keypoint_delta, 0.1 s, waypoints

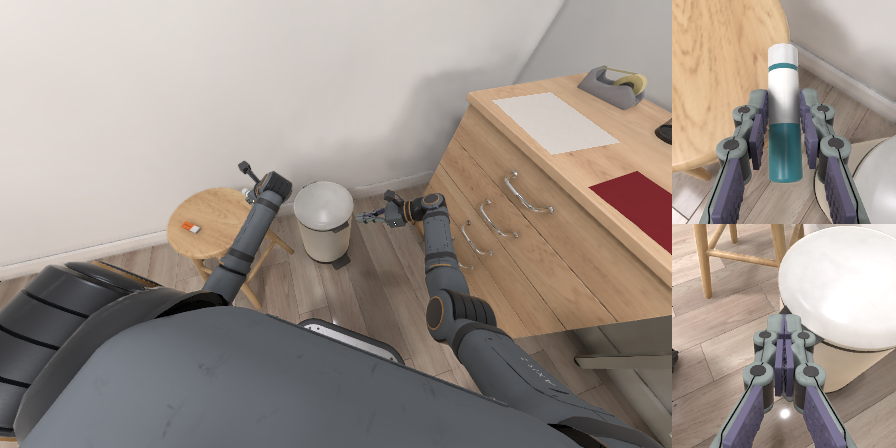R 86 630 419, -84 52 19, 22 0 98, 0. L -276 590 479, -55 71 45, 63 -1 78, 24. Camera 1103, 0 85 53, 100 0 0

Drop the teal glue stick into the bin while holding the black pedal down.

R500499500499501496501501505 L521587482583499534566500575
